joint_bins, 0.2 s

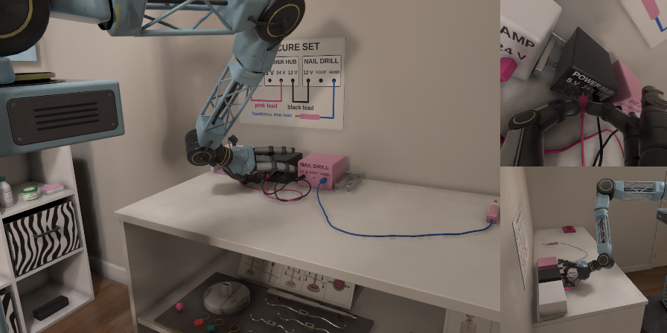R joints 13 84 41 104 22 -78 7, 828 166 37, 86 -19 -47, 14 -80 59, 6, tips 0 -17 158, 30 107 171, 0 12 160, -30 94 176. Torso joints 655. Base. Camera -128 -655 420, 70 66 -27, 68 -73 -4

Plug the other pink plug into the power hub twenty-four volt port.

128 128 128 128 128 128 128 0 128 128 128 128 128 128 128 128 128 128 128 128 128 128 128 128
